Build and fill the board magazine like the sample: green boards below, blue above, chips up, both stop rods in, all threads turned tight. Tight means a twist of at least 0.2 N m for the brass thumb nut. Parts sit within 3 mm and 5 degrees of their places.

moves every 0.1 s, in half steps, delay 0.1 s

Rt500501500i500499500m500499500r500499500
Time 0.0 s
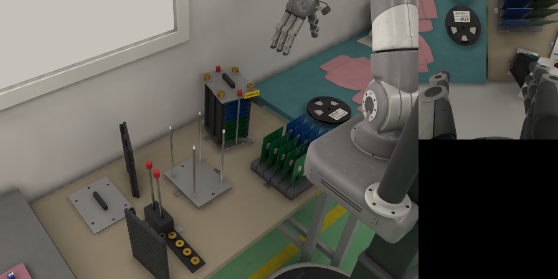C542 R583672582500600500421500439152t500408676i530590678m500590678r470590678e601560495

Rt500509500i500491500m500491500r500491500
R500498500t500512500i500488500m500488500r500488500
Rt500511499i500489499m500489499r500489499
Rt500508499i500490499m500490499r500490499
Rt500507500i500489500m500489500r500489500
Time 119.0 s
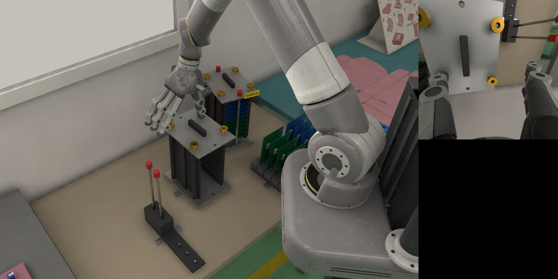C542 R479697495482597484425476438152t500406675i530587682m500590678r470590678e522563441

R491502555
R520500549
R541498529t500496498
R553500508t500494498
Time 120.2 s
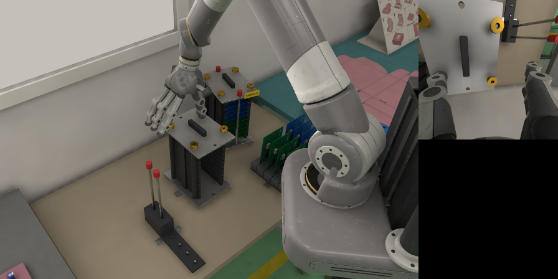C542 R479697495481597484425475438152t500404675i530587682m500590678r470590678e523563442

R492502558e488526525
R521500552
R542498531t500495498
R555500509t500494497
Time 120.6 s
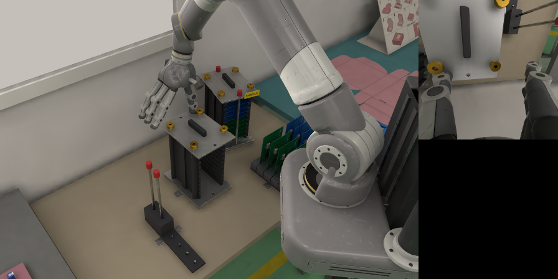C542 R475696505481597484427475437152t500413678i530587682m500590678r470590678e520567446

R551502481t500493497
R537500457t500495498
R505498447
R478500455
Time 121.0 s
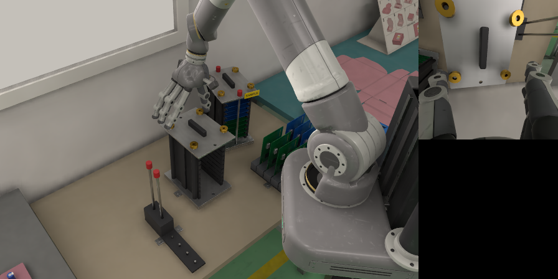C542 R485697503481597484427475436152t500405675i530587682m500590678r470590678e525563445

R460500474t500503501
R448498493t500505502
R450498522t500507502
R463500548t500504501
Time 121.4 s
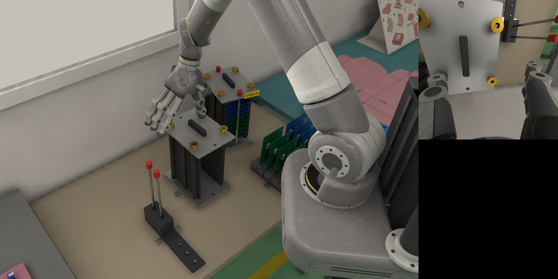C542 R479696495481597484425475438152t500405675i530587682m500590678r470590678e522563441

R495502557t500501500
R522500550t500498500
R543498530t500496499e512502516
R553500508t500494498e515490502
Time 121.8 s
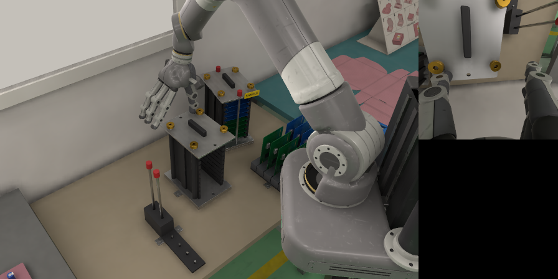C542 R475696505481597484427475437152t500413678i530587682m500590678r470590678e521567447

R551502481t500493497
R537500457
R507498448
R479500453
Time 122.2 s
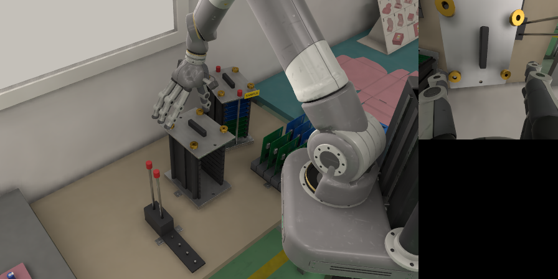C542 R485697503481597484427475436152t500405675i530587682m500590678r470590678e525563445

R459500471t500502501
R448498493t500504502
R451498520
R463500548t500504502
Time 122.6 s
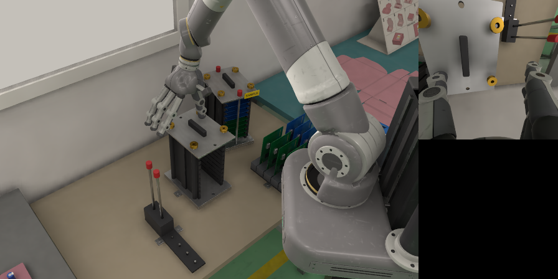C542 R479697495481597484425475438152t500404674i530587682m500590678r470590678e522563441

R492502558
R521500552
R544498532t500496498
R554500511t500494497
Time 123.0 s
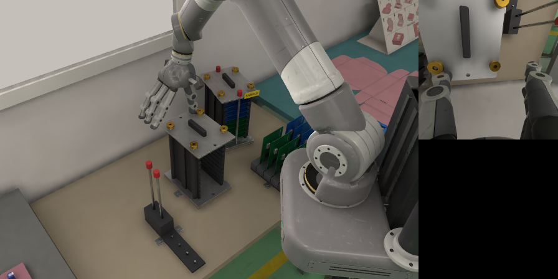C542 R475696505481597484427475437152t500412678i530587682m500590678r470590678e520567446

R552500482t500493497
R542500460t500495498
R528498468e507482481
R519500491t500501500
